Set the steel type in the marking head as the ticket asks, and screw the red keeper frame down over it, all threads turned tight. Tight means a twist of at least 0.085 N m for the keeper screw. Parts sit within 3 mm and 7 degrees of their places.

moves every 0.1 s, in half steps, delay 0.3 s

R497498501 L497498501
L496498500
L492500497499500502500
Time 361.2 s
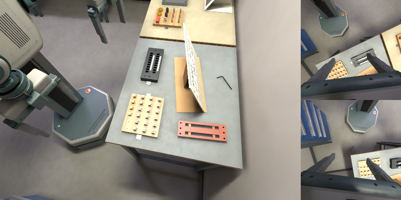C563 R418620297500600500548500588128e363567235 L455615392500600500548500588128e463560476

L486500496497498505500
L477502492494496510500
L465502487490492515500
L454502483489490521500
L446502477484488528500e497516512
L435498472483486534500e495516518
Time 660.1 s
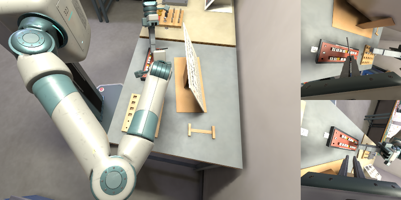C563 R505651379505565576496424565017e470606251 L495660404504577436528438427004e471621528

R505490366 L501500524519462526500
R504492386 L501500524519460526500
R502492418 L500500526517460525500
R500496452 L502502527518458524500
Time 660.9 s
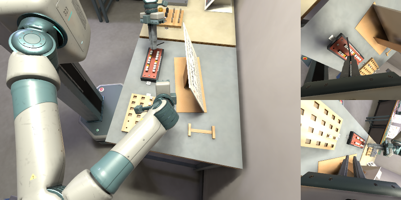C563 R506649343505564576496424564017e441595234 L495661412503589454572466440004e476617525

L502502527519456519500
L502502527518456516500
L500504526518456516500
L500504526519456515500
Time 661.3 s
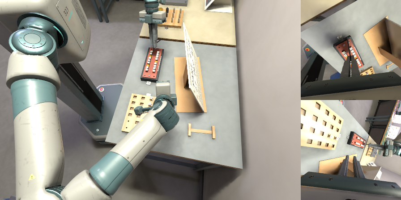C563 R506649342505564576496424565017e440595234 L496661416502593463587480456004e479615523

L501506524517456514500
L501506524519454512500
L501508524519454512500
L501510524520454510500
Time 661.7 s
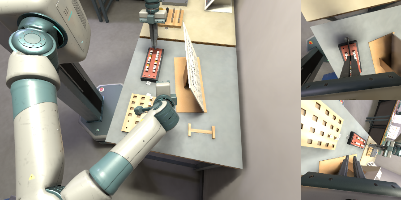C563 R506649342505565576496424565017e440595234 L497662419502596473597492477004e482613520

L501512524518454509500
L500514522519454507500
L500514519517454506500
L499516516518454505500
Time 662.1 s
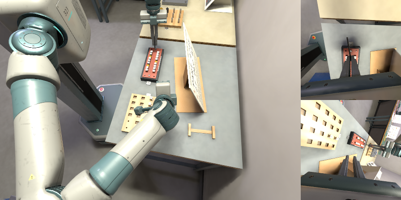C563 R506649342505564576496424565017e440595234 L497664423501599483600499501004e484612518

L499516513517456504500
L499514509515464502500
L498510506512472500500
L497506505509482501500
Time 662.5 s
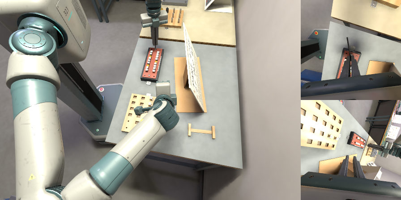C563 R506649342505564576496424565017e440595234 L497666426500600493597502526004e487612514

L498502503
hold
L499498502500498500500
hold
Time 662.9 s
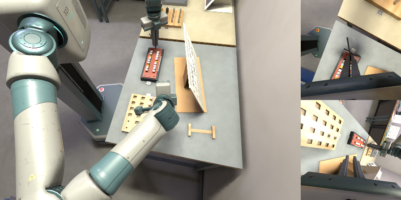C563 R506649342505564576496424565017e440595234 L497668427500600500592500540004e489613511

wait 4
R498498503 L497500505
hold
hold
hold
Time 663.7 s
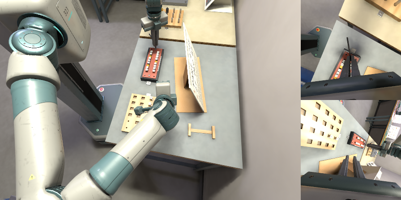C563 R506649342505564576496424565017e440595234 L497668427500600500591500541004e489613510

hold
L497502501
L497504501
L497508501
L497508501
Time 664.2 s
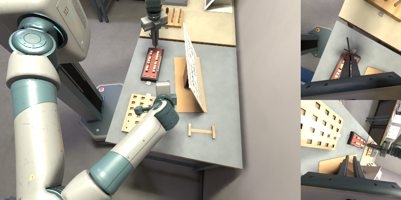C563 R506649342505564576496424565017e441595234 L497668427500600500591500541004e489613511

L497508501
L496506502500502500500
L498504503500514500500
L498504503500526500500
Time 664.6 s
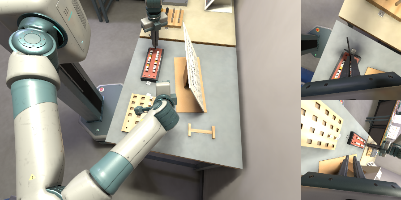C563 R506649342505564576496424565017e441595234 L497670427500600500591500541004e489614510

R498498503 L498504503500538500500
L500500504500542500500
L500500504502544501500
L500500504502546501500
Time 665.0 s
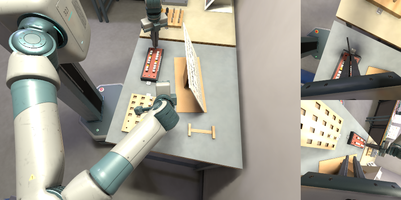C563 R506649342505564576496424565017e441595234 L497670427500600500594500534004e488614511

L501500503502548501500
L501500503502546501500
L498500503502534501500
hold
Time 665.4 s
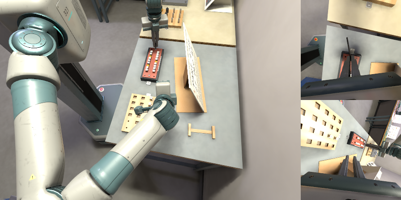C563 R506649342505564576496424565017e441595234 L498670427500600499599500512004e488613511

hold
hold
hold
hold
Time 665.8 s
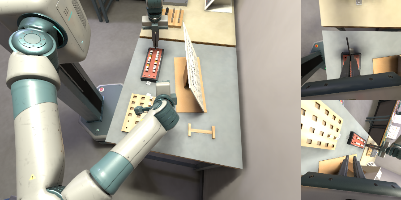C563 R506649342505564576496424565017e441595234 L498670427500600499600500496004e489612511

L496498502500494500500e503494495
L496494502502484501500
L496486502502480501500
L496478500502484501500
L494474484500496500500
L490476463500510500500
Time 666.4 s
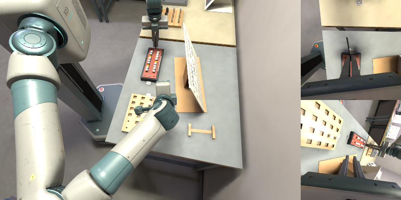C563 R506649343505564576496424565017e441595234 L498670427500600499600500498004e489611511

L486480432500526500500
L483484408500536500500
L480488390500544500500
L477492383498546499500
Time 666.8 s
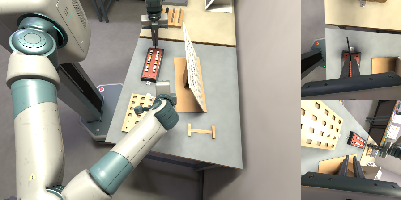C563 R506648343505565576496424565017e441595234 L497667425500600500600500502004e491610509

L477494381498548499500
L477498381498548499500
L477502381498548499500
L477506383498546499500
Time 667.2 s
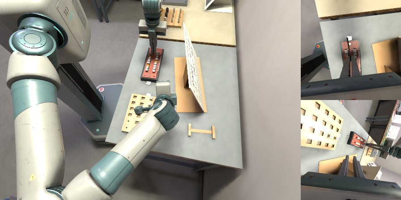C563 R506649342505565576496424565017e441595234 L495665409499600500598501481004e499609493

L479510399498540499500
L482512417498534499500
L488512445498524499500
L492510469
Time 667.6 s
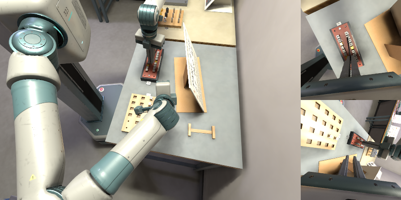C563 R506649343505565576496424565017e441595234 L492666391500600500590500457004e504609473

L494508487498508499500
hold
hold
L499498502500500500500
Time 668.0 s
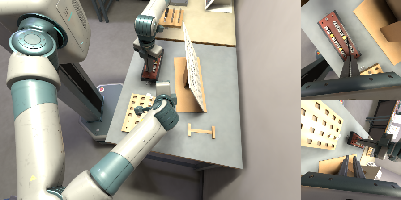C563 R506649342505564576496424565017e441595234 L489668380500600500582500443004e505610462

L499498502
hold
hold
L499502502
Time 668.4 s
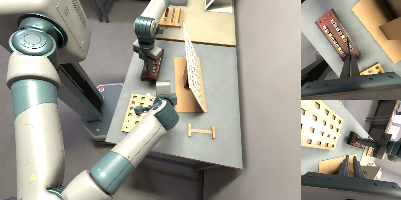C563 R506649343505564576496424565017e441595234 L489668379500600500581500442004e505610462

L499504502
L499506502
L499508502
L499508502
L499506502500502500500
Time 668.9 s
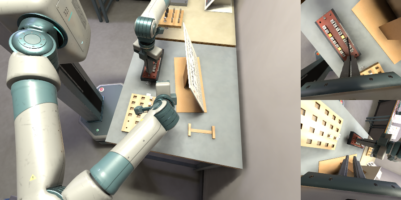C563 R506649343505564576496424565017e441595234 L489669379500600500581500442004e505611462

L500506500500514500500
L500506500500526500500
L500506500500538500500
L500506500500542500500
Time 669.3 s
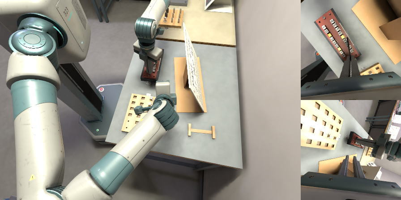C563 R506649343505564576496424565017e441595234 L489670379500600500581500442004e505611462

L500504500501546498500
L500504500501546498500
L500504500501546498500
L500504500500544500500
